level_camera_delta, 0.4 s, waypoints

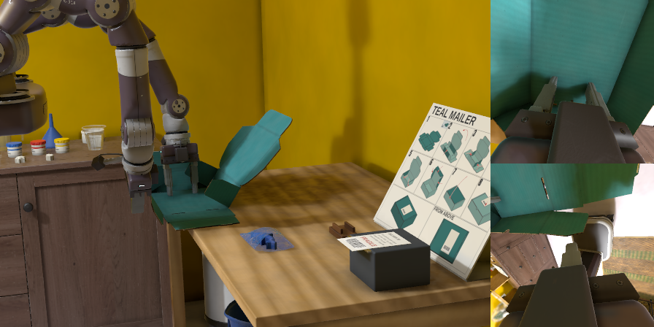R -273 496 1855, -13 88 45, 23 47 -85, 0. L -189 525 2119, 5 99 -15, -96 0 -27, 57. Base. Camera 1322, -1 21 98, 100 4 0

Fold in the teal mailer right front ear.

R554516516500500500501 L500510501499500499499 B500500500
